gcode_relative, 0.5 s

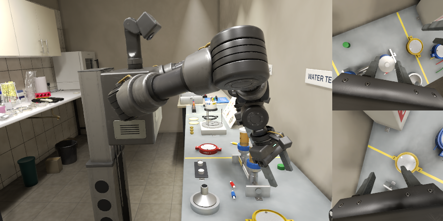R 528 -303 173, 40 -4 -91, -78 -54 -32, 71. L 518 -110 217, 30 -26 -92, -63 -78 1, 44. Base. Camera 234 -935 541, -7 97 -23, 100 6 -6

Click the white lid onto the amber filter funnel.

T2 G91 G1 X-32.5 Y27.1 Z52.9 A-0.1 B-0.2 C0.0 S80.2
